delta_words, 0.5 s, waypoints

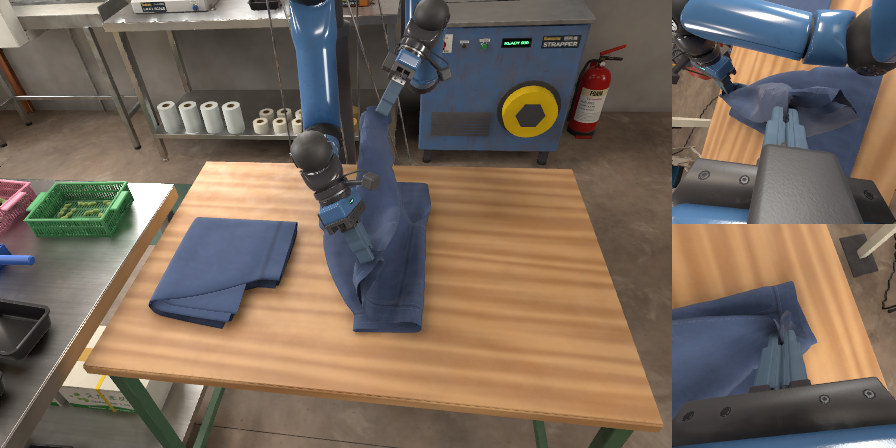R 5 660 643, 40 82 -42, -32 -30 -90, 4. L 62 520 946, -51 69 -51, -2 58 81, 5. Base. Camera 786, -5 67 74, 100 8 0

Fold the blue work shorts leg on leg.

R right 18 near 1 ccw 1 close 3 L right 13 near 1 ccw 1 close 3 B495497494
